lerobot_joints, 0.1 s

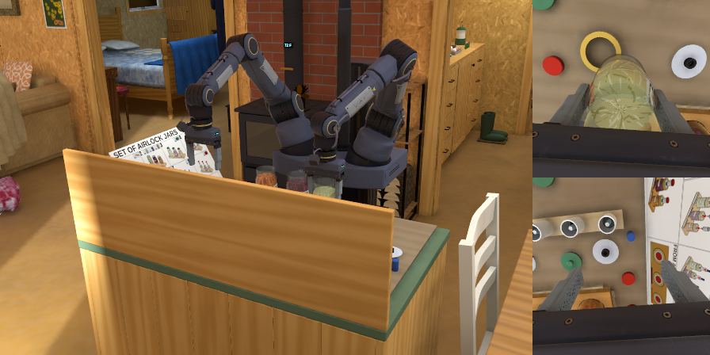R joints -12 42 -13 69 -12 70 6, 578 -213 205, 0 0 -100, 0 -100 0, 94. L joints 4 38 15 91 -35 59 28, 513 185 140, 1 0 -100, 0 -100 0, 75. Torso joints 590. Base. Camera 1903 857 783, -79 -50 -35, -52 85 -3
{"right_j1.pos": -11.7, "right_j2.pos": 41.7, "right_j3.pos": -12.9, "right_j4.pos": 69.4, "right_j5.pos": -12.0, "right_j6.pos": 70.3, "right_j7.pos": 6.1, "right_grip.pos": 86, "left_j1.pos": 4.4, "left_j2.pos": 38.4, "left_j3.pos": 14.7, "left_j4.pos": 90.9, "left_j5.pos": -34.7, "left_j6.pos": 58.9, "left_j7.pos": 27.6, "left_grip.pos": 68, "t1.pos": 589.6, "forward.pos": 0.0, "left.pos": 0.0, "turn_left.pos": 0.0}

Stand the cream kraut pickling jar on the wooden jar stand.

{"right_j1.pos": -11.7, "right_j2.pos": 41.7, "right_j3.pos": -12.9, "right_j4.pos": 69.5, "right_j5.pos": -12.1, "right_j6.pos": 70.2, "right_j7.pos": 6.1, "right_grip.pos": 86, "left_j1.pos": 2.3, "left_j2.pos": 33.0, "left_j3.pos": 14.4, "left_j4.pos": 102.5, "left_j5.pos": -34.8, "left_j6.pos": 54.4, "left_j7.pos": 33.0, "left_grip.pos": 59, "t1.pos": 589.8, "forward.pos": 0.3, "left.pos": 0.1, "turn_left.pos": 0.0}
